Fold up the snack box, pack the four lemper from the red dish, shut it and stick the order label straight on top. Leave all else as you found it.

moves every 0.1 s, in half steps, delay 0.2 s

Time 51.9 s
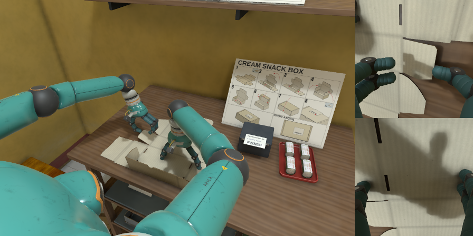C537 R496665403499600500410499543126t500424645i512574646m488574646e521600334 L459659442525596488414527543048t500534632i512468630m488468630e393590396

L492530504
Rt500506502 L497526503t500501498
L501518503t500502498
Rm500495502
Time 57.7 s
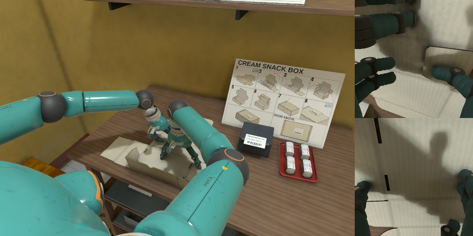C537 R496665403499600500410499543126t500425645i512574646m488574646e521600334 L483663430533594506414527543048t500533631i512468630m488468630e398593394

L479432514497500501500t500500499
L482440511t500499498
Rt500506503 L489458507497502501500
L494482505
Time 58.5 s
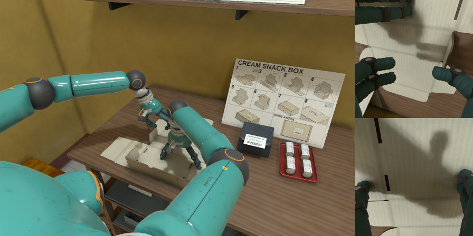C537 R496665403500600500410500543126t500425646i512574647m488574647e522600334 L478646432533594505414527543048t500533630i512468630m488468630e391584398

Rt500505502
L499500502
Rt500505502 L486498504495500503500
Ri500496501 L467494504491502503500
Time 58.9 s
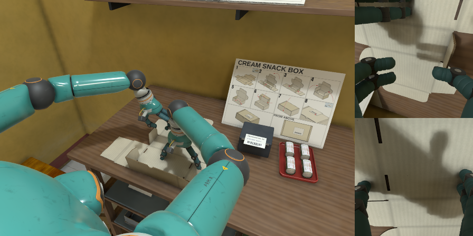C537 R496665403500600500410500543126t500425646i512574647m488574647e522600334 L478646432533594505414527543048t500533630i512468630m488468630e391584398

L437488506486504506500
L412486506482506509500e444484512
Rt500505502 L398492506482506509500e432486508
Rm500494502 L394502503483504507500e423496505
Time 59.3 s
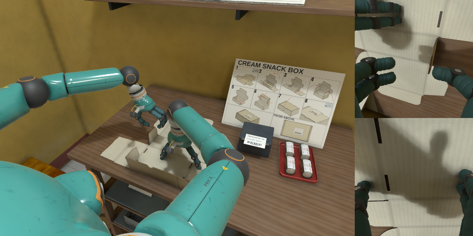C537 R496665403500600500410500543126t500425646i512574647m488574647e522600334 L468643433529596497414528543048t500533630i512468630m488468630e387583399

L392518496488502505500e412504500
Rt500504502 L394532492
L400536492
Rt500504502m500495502 L407544490
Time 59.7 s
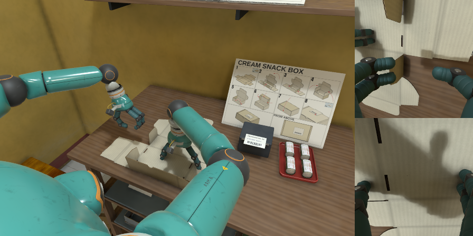C537 R496665403500600500410500543126t500425646i512574646m488574647e522600334 L445645432525596488414528542048t500533630i512468630m488468630e370581400

Rt500504501 L427550492
L449550495
Ri500497502 L471542497
L487530500
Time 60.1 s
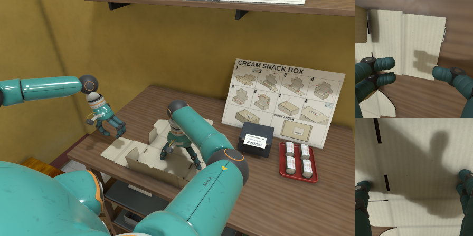C537 R496665403500600500410500543126t500424646i512574647m488574647e521600334 L427654429525596488414528542048t500533630i512468630m488468630e352584397

L497518501
hold
hold
Ri500497501 L499502502
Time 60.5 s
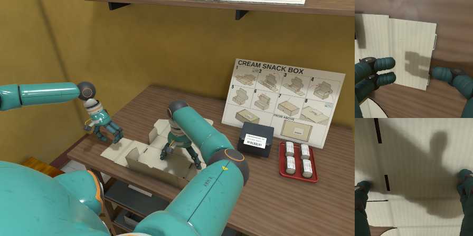C537 R496665403499600500410499543126t500425645i512574647m488574647e522600334 L424659429525596488414528542048t500533630i512468630m488468630e349587395

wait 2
L501506503
L501512503
L501522503
L501528503499502502500
L501524503
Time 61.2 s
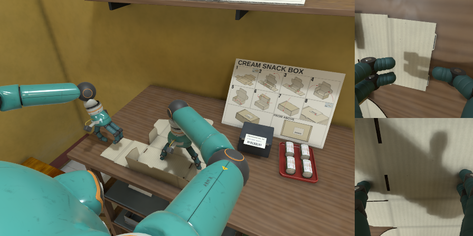C537 R496665403499600500410499543126t500425645i512574647m488574647e521600334 L424660429525596488414528542048t500533630i512468630m488468630e350587395

Rt500505502 L501516503e504500501
L499510502
hold
L501502503
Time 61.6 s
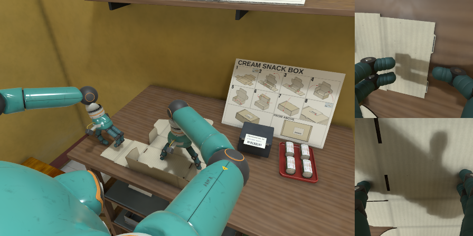C537 R496665403499600500410499543126t500424645i512574647m488574647e522600334 L424665429524596487414527543048t500533630i512468630m488468630e351589395

hold
hold
Ri500496501 L500506500
L500510500
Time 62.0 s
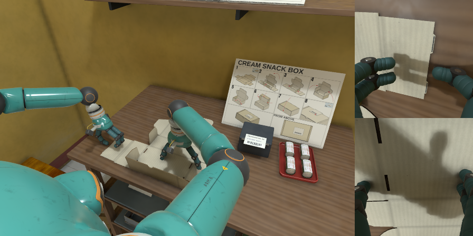C537 R496665403499600500410499543126t500425645i512574647m488574647e522600334 L424665429524596487414527543048t500533630i512468630m488468630e351589396

L499512502
L501510503
L501502503
hold
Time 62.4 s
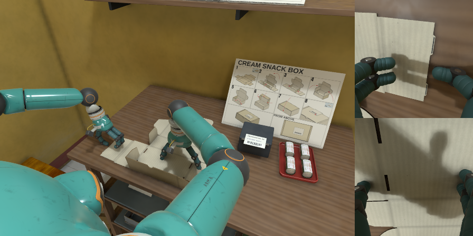C537 R496665403499600500410499543126t500425645i512574646m488574647e522600334 L424666429524596487414527543047t500533629i512468630m488468630e351590395

hold
Rt500506502
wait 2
Rt500506503
Rt500507503 L504502499
L509502497
L514502494
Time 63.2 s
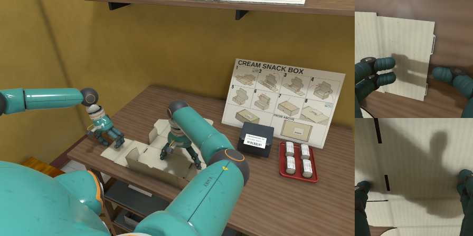C537 R496665403500600500410499543126t500425645i512574646m488574647e522600334 L424666429524596487414527543048t500533629i512468630m488468630e351590395

L514502496
L511502497
L511502497t500499500
Lt500498500
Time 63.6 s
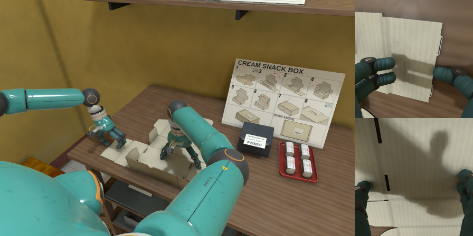C537 R496665403500600500410500543126t500425646i512574646m488574647e522600334 L426666428524596487414527543049t500535630i512468630m488468630e352590396

Lt500497500
Ri500496502 Lt500496500
L509504499t500495500
hold
Lt500494501
hold
Lt500493501
L509504497
L509500497
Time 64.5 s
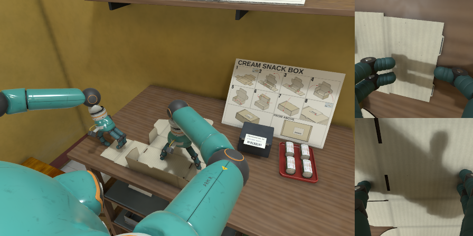C537 R496665403500600500410500543126t500425646i512574647m488574647e522600334 L427666428523597488414526543050t500535631i512468630m488468630e353590396

L511494497
L511486497t500493500
L511480497t500492499
R499524496i500496502 L512476495
